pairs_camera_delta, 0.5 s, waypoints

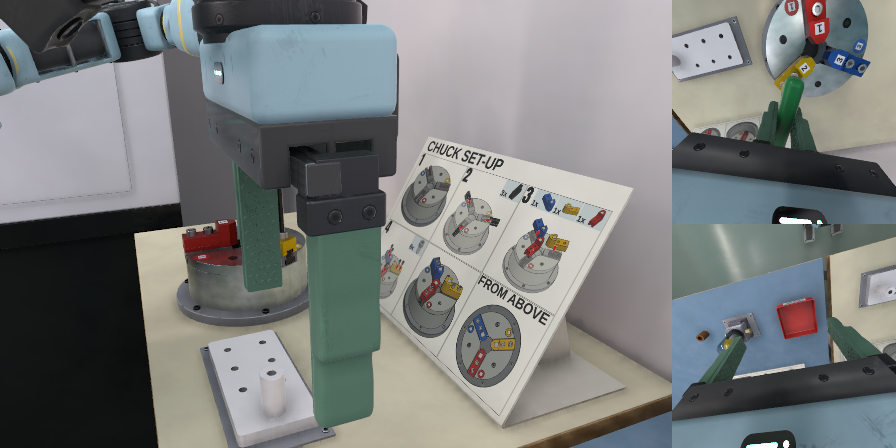R -19 41 242, 2 95 31, -36 -28 89, 110. L -92 -100 834, 3 95 31, 7 -31 95, 17. Base. Camera 413, -2 -95 -31

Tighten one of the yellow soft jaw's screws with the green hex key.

R: position x=+0 y=+0 z=+0 | L: position x=-1 y=-8 z=-2 rotation rx=-1.6 ry=-46.5 rz=-14.7 grip=-17 | base forward=+0 left=+0 turn_left=+0.0
